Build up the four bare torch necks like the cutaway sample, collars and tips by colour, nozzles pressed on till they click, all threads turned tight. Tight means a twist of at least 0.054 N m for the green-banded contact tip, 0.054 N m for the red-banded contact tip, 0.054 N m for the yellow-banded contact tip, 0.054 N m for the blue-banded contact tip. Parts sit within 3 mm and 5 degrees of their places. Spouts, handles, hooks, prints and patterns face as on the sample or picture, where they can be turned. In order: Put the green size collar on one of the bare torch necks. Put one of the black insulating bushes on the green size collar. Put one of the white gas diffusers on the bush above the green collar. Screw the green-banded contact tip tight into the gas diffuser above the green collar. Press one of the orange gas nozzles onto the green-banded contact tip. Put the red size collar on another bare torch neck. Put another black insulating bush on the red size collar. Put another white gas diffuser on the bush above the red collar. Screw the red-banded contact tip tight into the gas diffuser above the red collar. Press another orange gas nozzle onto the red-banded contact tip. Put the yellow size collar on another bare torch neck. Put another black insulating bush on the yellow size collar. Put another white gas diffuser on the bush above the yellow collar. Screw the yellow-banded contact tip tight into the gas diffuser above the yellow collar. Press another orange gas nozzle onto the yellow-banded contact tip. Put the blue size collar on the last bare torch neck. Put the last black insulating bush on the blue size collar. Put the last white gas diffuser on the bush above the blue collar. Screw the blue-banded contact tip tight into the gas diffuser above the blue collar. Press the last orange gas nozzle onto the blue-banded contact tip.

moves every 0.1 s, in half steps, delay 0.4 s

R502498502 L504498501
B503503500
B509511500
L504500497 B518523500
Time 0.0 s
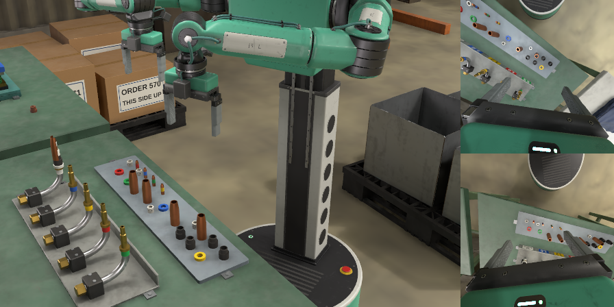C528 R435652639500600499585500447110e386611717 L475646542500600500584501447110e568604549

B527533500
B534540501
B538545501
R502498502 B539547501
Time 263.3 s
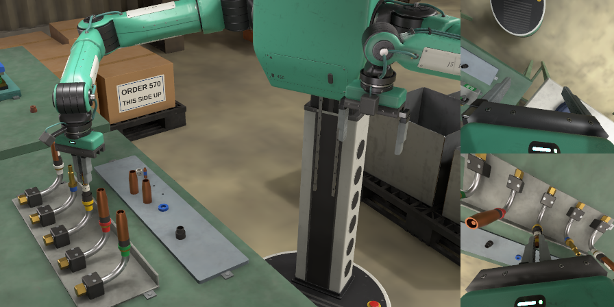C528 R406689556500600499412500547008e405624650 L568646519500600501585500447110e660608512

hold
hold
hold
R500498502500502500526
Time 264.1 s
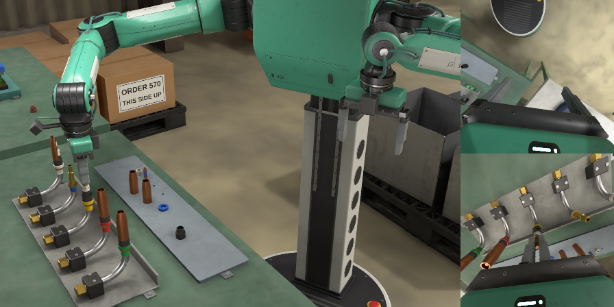C528 R406689556500600500464500593008e405625650 L568646519500600501585500447110e660608512

R502480502
R505464507
R513446516
R526448530500488500500
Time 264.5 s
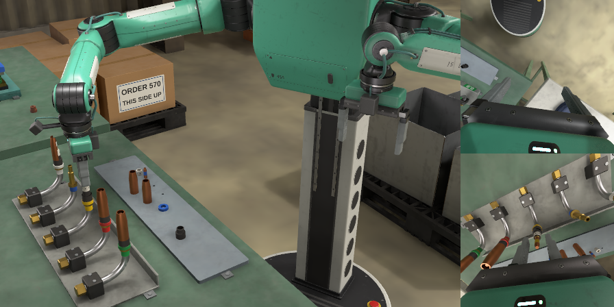C528 R406688556500600500465500594034e405625650 L568646519500600501585500447110e660608512

R541470546500470500500
R548500554500446500500
R549522556500424500500
R548534553502412500500
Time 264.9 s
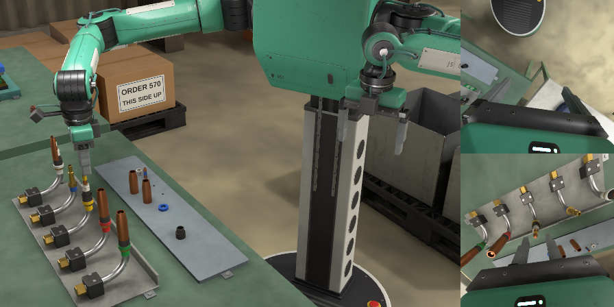C528 R408680558499600499464500593034e404622651 L568646519500600501585500447110e660608512

R546538551502408500500e499502531
R545540549500406498500
R545540549500406498500
R544542551500408500500
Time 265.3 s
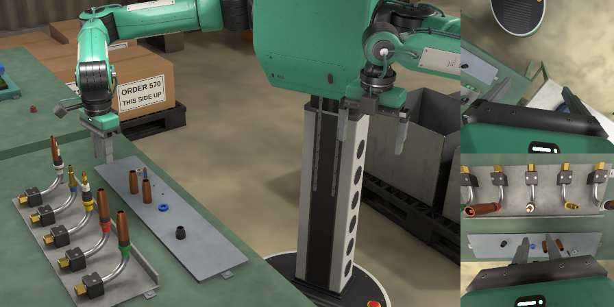C528 R418681569499600499426500568034e403621660 L568646519500600501585501447110e660608512

R543542549500408500500
R541544546500414500500
R538548542500424500500e503508516
R532544533500446500500e502508510
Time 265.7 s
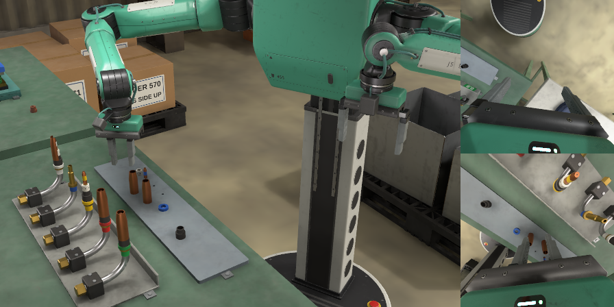C528 R427690579500600499400500504034e403622668 L568646519500600501585500447110e660608512

R523536524500474498500e503508504
R511526514
R503516506500500500500
R502510502
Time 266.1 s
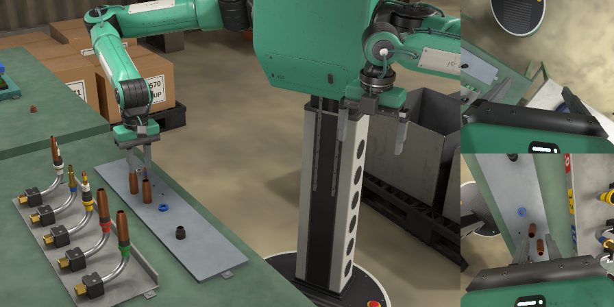C528 R436700588499600499415499447034e404624674 L568646519500600501585500447110e660608512

hold
hold
R500498502
hold
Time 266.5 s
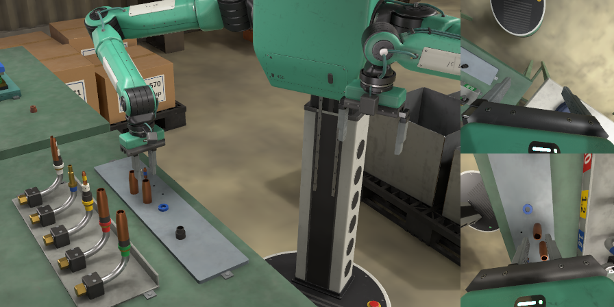C528 R438706591500600499419499442034e404626675 L568646519500600501585500447110e660608512

hold
R500508502
R499522504
R499540504
R500552502
R502550500500498500500
R502540500
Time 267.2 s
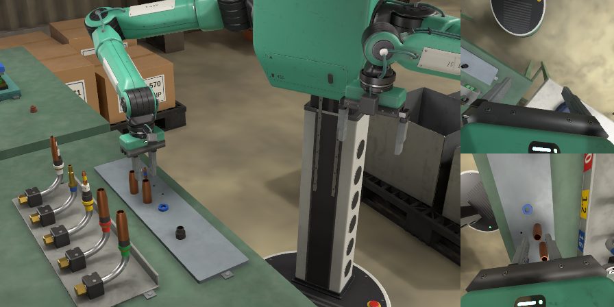C528 R438707591500600499419499442034e404626674 L568646519500600501585500447110e660608512

R500528502
R500516502
R502506502
hold
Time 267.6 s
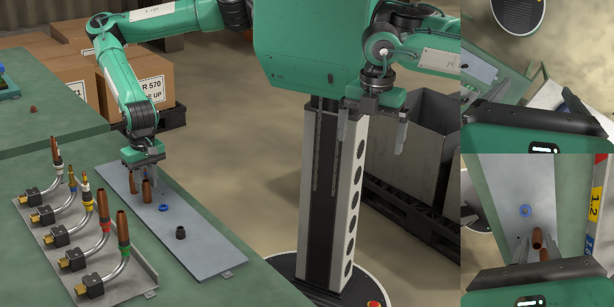C528 R437717591500600500419500441034e405630673 L568646519500600501585500447110e660608512

hold
R500498502
hold
hold
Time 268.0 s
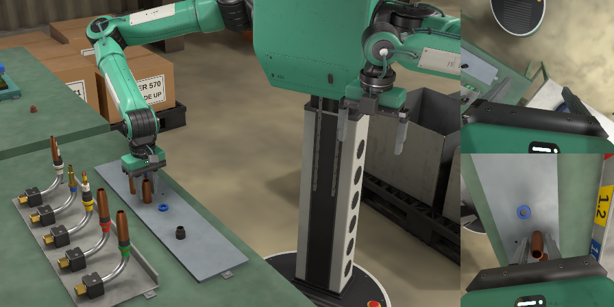C528 R437721591500600500419500441034e405632672 L568646519500600501585500447110e660608512

R500498502500500500465
hold
hold
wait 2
R500488500
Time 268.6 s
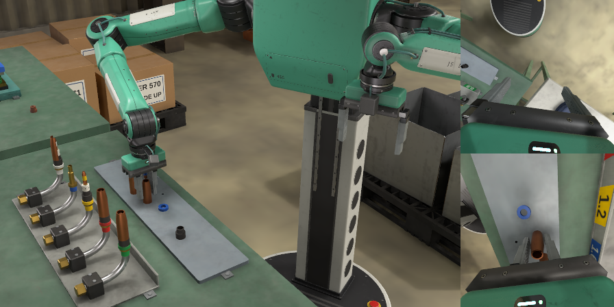C528 R437721591500600500419500441024e405632672 L568646519500600501585500447110e660608512

R500474500
R495450495
R489430486500496500500
R477420474500476500500e492466489
R467422465500450500500
R462426458500428500500
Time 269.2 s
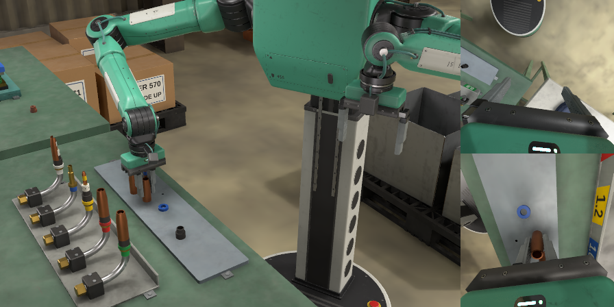C528 R437719591500600500419500441024e405631672 L568646519500600501585500447110e660608512

R462432456500416502500
R459436454500410502500
R459438452500408500500
R457438453500408500500e497474462
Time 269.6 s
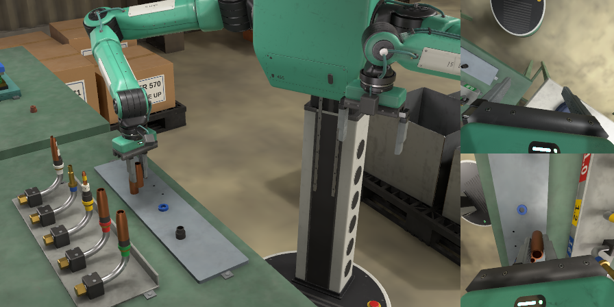C528 R432703585500600499431499427024e404625671 L568646519500600501585500447110e660608512

R457440453500408500500
R457440453500408502500
R459442452498410502500
R457448453498420500500
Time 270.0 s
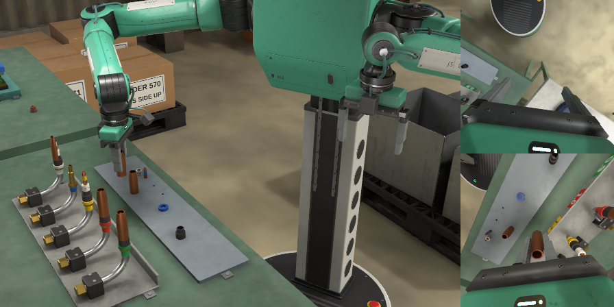C528 R423690575500600500490500401024e403620665 L568646519500600501585500447110e660608512

R459460454500436500500
R467482465500462502500
R480504477500486502500
R490514490
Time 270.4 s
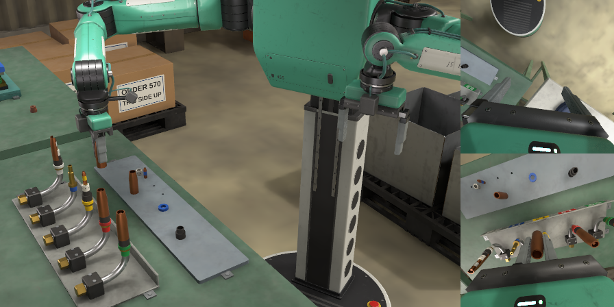C528 R414677565499600499554500416024e403615658 L568646519500600501585500447110e660608512

R498512498
hold
hold
hold
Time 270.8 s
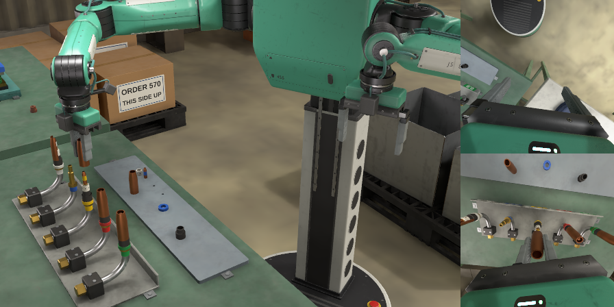C528 R406673557499600500577500437024e403614650 L568646519500600501585500447110e660608512

hold
hold
hold
hold
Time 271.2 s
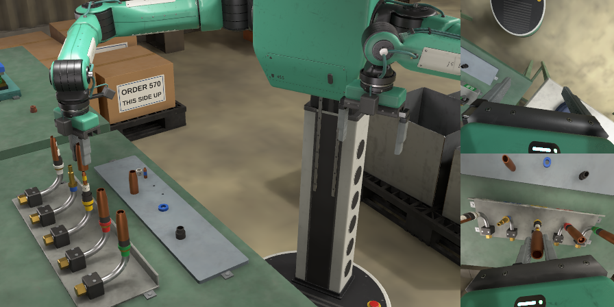C528 R406675556499600500577500437024e403615650 L568646519500600501585500447110e660608512

R500498502
R500500502
R500502500
R500506500
R500508502
R500510502
R502508502
R502508502
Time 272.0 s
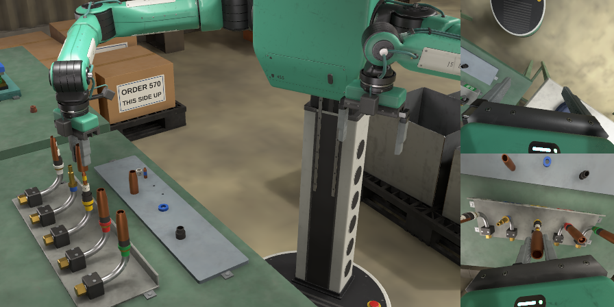C528 R406676556499600500577500437024e403615650 L568646519500600501585500447110e660608512

R500508502
R500510502
R502510502
R503510504
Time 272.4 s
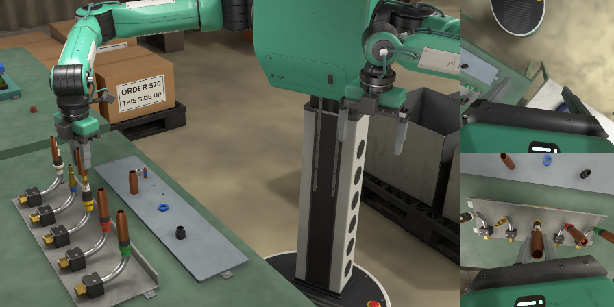C528 R406678556499600500577500437024e404616650 L568646519500600501585500447110e660608512

R500508502
R500508502
R502508502
R502508502e501498494
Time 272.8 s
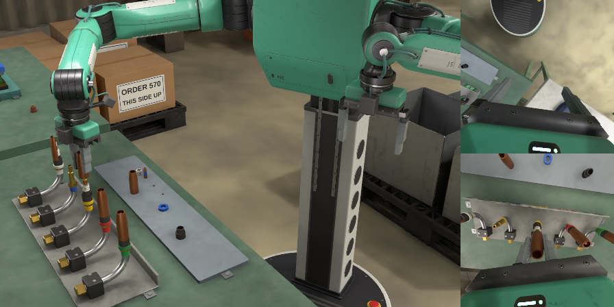C528 R406681556499600500577500437024e404617649 L568646519500600501585500447110e660608512

R502508502
R500508502
R500510502
R500508502
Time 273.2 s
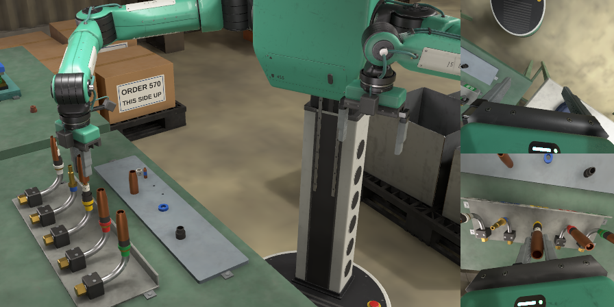C528 R406683556499600500577500437024e404618649 L568646519500600501585500447110e660608512

R502508502
R502508502
R502506502
hold
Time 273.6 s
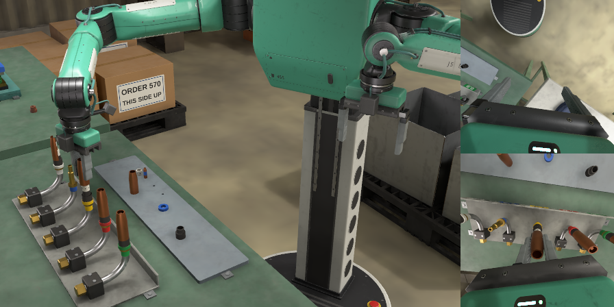C528 R406686556499600500577500437024e404618649 L568646519500600501585500447110e660608512

hold
R500498502
hold
R502500502
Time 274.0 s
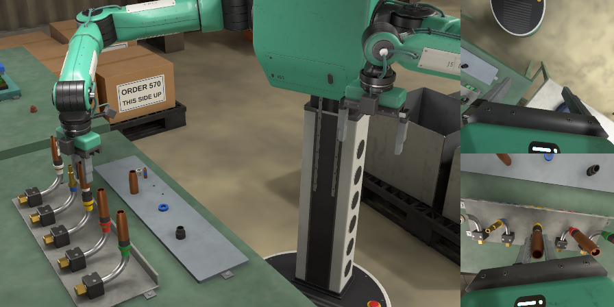C528 R406687556499600500577500437024e404619649 L568646519500600501585500447110e660608512

R503506504
R501510504498508500500
R501512504500522500500
R500516502500532500500
R500518502500536500500
R501516504500538500500
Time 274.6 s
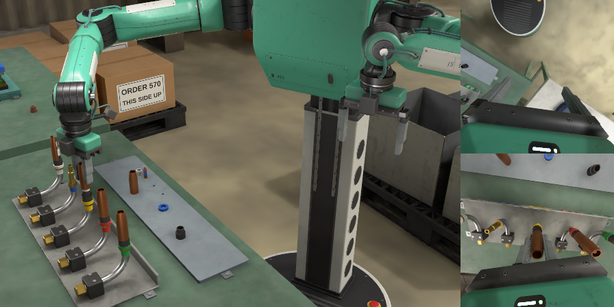C528 R406688556499600499577500436024e404619649 L568646519500600501585500447110e660608512

R501518504500540500500
R499522504500540498500
R499526504502538498500
R499530504502530500500
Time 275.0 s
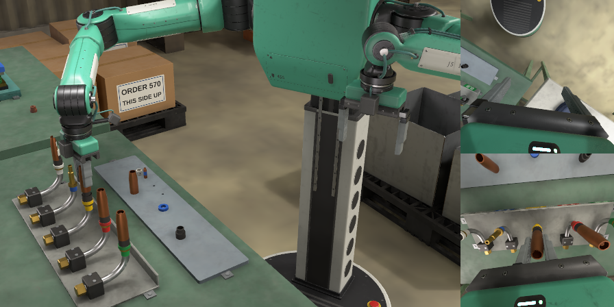C528 R406690556499600499560500420024e404621649 L568646519500600501585501447110e660608512

R499528504
R499528504500504500500
R499528504
R499528504
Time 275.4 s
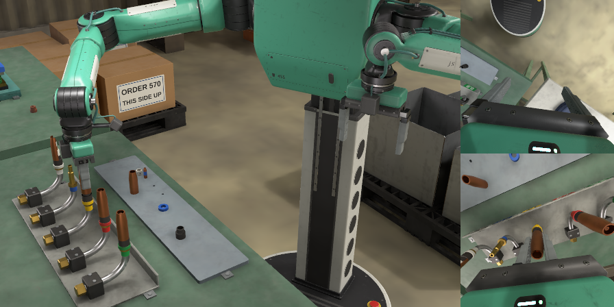C528 R406692556499600499536499407024e404622649 L568646519500600501585501447110e660608512

hold
hold
hold
hold
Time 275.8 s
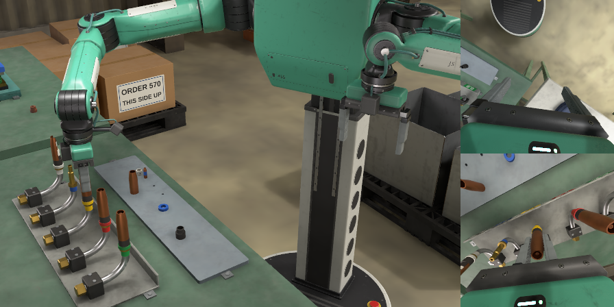C528 R406693556499600499533499406024e404623648 L569646519500600501585501447110e660608512

hold
R499516506
R499508506
R499502504
R499496504
R499494504
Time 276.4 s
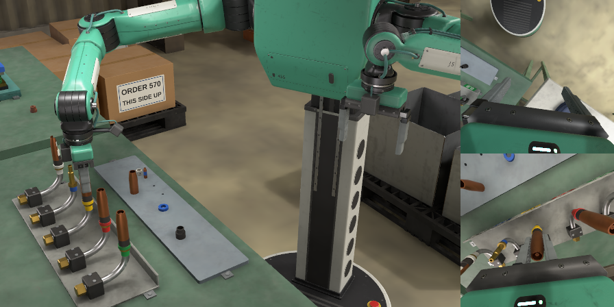C528 R406694556499600499533500406024e405623648 L569646519500600501585501447110e660608512

hold
hold
R503496504500500500500
hold
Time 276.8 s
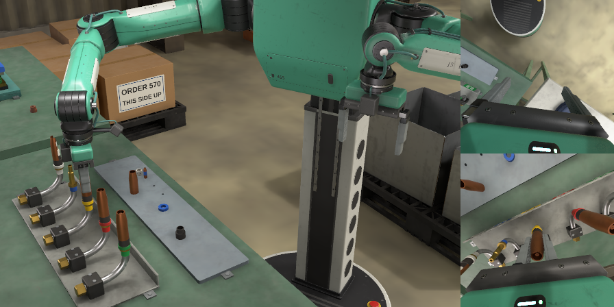C528 R406694556499600499533500406024e404623649 L568646519500600501585500447110e660608512

hold
hold
R501498504500500500514
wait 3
R500494500
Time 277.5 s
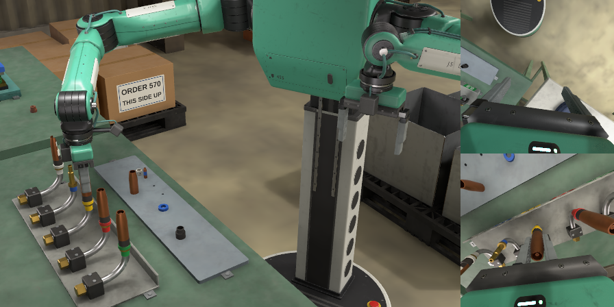C528 R406694556499600499533499406024e404623649 L568646519500600501585500447110e660608512

R500482502
R499464504500502500500
R501444504
R507430505
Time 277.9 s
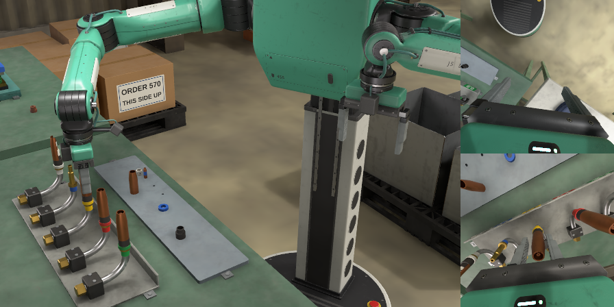C528 R406694556499600499533500406038e404623649 L568646519500600501585500447110e660608512

R518428511500498500500
R530442519500496500500
R548476530500492500500
R562512538502488500500
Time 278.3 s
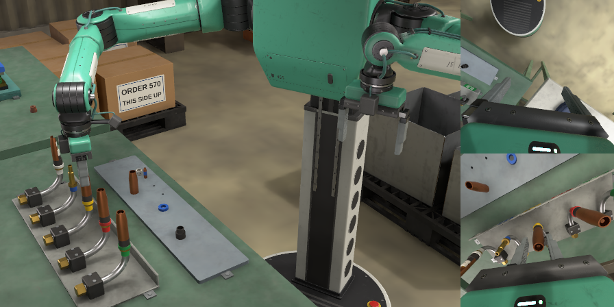C528 R405687556499600499532499405038e404620650 L568646519500600501585500447110e660608512

R566544543502488498500
R570562542500486498500
R570570542500486500500
R568572541500486500500
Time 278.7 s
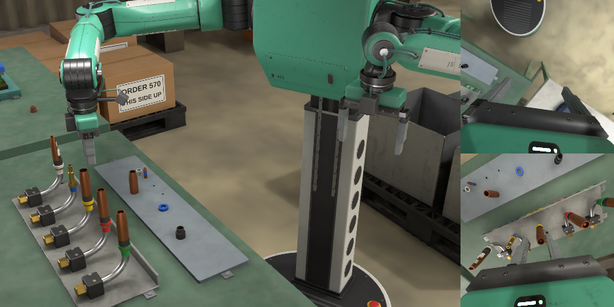C528 R412675560499600499535499406038e403616654 L568646519500600501585500447110e660608512

R570572540500486498500e503524506
R568570541500484498500
R566572539500486500500
R559568536500488500500
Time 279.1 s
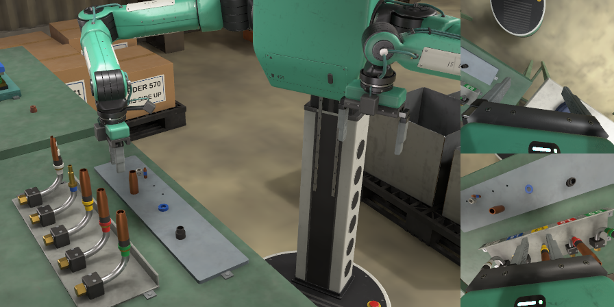C528 R426688569499600499545500411038e403621659 L568646519500600501585500447110e660608512

R548560528500490500500
R534552522
R521542515
R512530508
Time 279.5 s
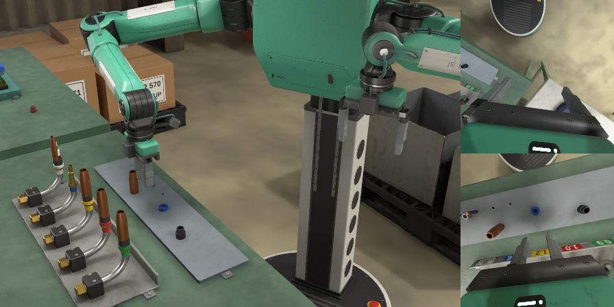C528 R441704577499600499554500416038e404627660 L568646519500600501585500447110e660608512

R505516503
R500508502
hold
R500500502
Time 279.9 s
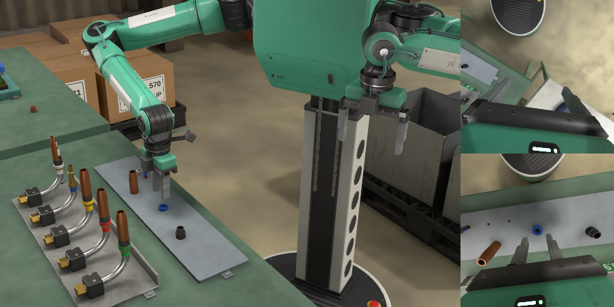C528 R449715582499600499558500418038e405633659 L568646519500600501585500447110e660608512

hold
hold
hold
R502508500500498500500
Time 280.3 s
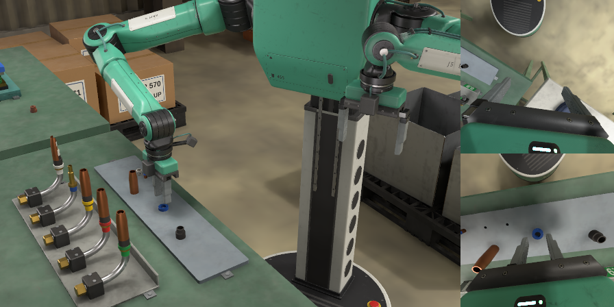C528 R449718582500600499558500418038e406634659 L568646519500600501585500447110e660608512

R502518500
R502526500
R500528502
R500524502
R500516502500498498500
hold
